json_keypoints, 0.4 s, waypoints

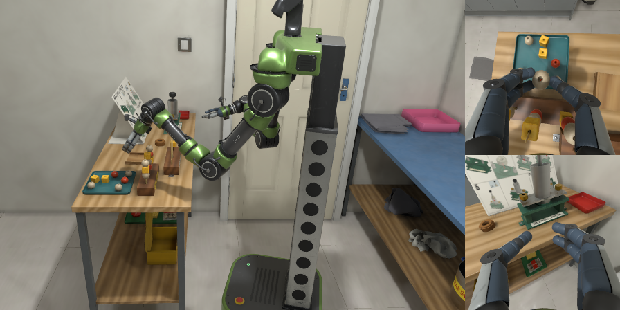R 502 -555 121, 93 -14 -34, -15 -99 0, 32, tips 0 -26 146, 12 24 147, -12 24 147. L 691 78 167, 50 25 -83, 26 -96 -13, 22, tips 0 19 145, 12 -20 147, -12 -20 146. Base. Camera -45 1581 904, 16 -89 -42, -98 -20 4
{"right": {"points": [391.0, -538.4, 161.9, 506.3, -529.4, 120.6, 498.6, -581.0, 120.7], "thumb": [0.0, -25.6, 145.9], "index": [11.5, 23.5, 146.9], "middle": [-11.5, 23.8, 146.6]}, "left": {"points": [631.0, 48.6, 266.7, 696.5, 58.5, 164.5, 685.7, 98.3, 169.9], "thumb": [0.0, 18.9, 145.3], "index": [11.5, -19.9, 146.9], "middle": [-11.5, -19.6, 146.4]}, "base": [0.0, 0.0, 0.000]}

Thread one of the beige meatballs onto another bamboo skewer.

{"right": {"points": [391.0, -538.5, 161.9, 506.3, -529.5, 120.6, 498.5, -581.1, 120.7], "index": [11.5, 23.6, 146.8], "middle": [-11.5, 23.9, 146.6]}, "left": {"points": [531.8, -88.3, 310.3, 595.1, -71.4, 208.8, 588.1, -45.6, 212.3], "thumb": [0.0, 16.9, 144.9], "index": [11.5, -18.1, 146.9], "middle": [-11.5, -18.3, 146.2]}}
